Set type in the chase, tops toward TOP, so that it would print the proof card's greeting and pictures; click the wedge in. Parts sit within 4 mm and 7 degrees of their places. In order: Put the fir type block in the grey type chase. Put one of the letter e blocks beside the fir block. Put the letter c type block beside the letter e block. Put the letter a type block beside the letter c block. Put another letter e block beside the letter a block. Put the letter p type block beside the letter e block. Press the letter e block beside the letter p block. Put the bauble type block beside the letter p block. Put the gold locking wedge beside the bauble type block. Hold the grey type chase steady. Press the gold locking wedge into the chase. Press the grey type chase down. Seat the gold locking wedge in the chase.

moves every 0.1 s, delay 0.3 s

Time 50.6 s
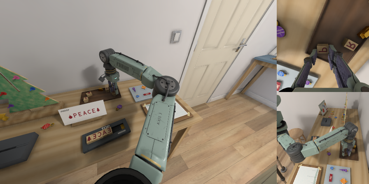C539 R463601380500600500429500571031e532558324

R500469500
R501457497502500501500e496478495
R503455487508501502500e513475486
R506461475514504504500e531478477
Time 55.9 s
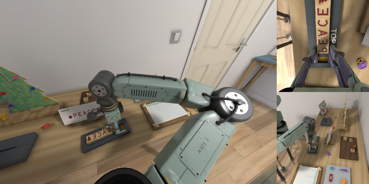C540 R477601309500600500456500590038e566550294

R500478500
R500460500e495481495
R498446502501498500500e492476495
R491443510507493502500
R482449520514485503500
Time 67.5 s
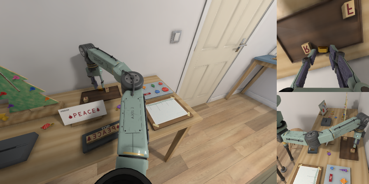C540 R433598390500600500400500498038e499557330

R500507500
R500503500500499500490
R500501500
hold
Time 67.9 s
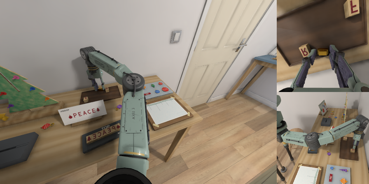C540 R433602389500600500400500498038e500559331

hold
hold
hold
hold
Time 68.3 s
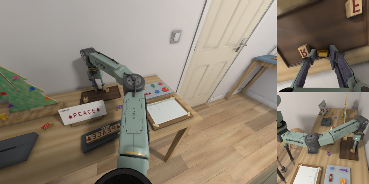C540 R433602389500600500400500497038e500559331

hold
hold
R500491500500500500495
R500479500
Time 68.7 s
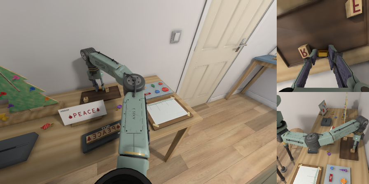C540 R433602389500600500400500497031e500559331

R500460499e490478494
R501446497502499501500e493470491
R506443491510493504500e522470490
R513451483518486506500e554475487
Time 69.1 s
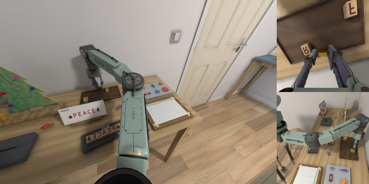C540 R433594389500600500400500497031e497555330

R519469476523481505500
R520487472523479503500
R519498471523479502500e565512485
R524499465523475499500e563521483
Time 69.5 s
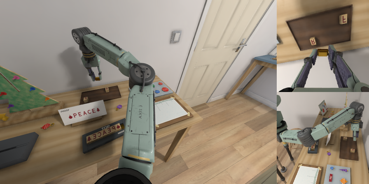C539 R437574383492597523402497479031e515544324

R532499455522469492500e563517475
R538499447519465485500e558511469
R539500444514465480500e548507468
R539501442510465477500e542507468
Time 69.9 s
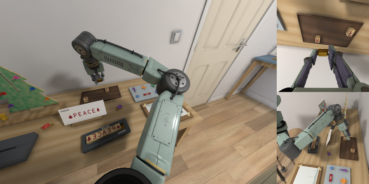C540 R448573367481585549417513446031e542550315

R539501444508467476500e537502465
R540505443504465475500e534503464
R540512442497464473500e528509471
R538523444489464474500e522515478
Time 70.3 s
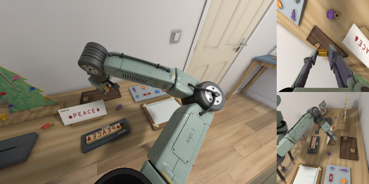C540 R464573344480581555460544420031e561552301

R536535448482465477500e520508473
R530540456481470482500e518510477
R520538469484479489500e512517489
R510530483490488495500e506518497
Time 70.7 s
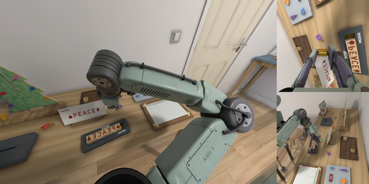C540 R480582320487592536521538410031e572556288

R504518493495495498500e503512500
R501508498
hold
hold
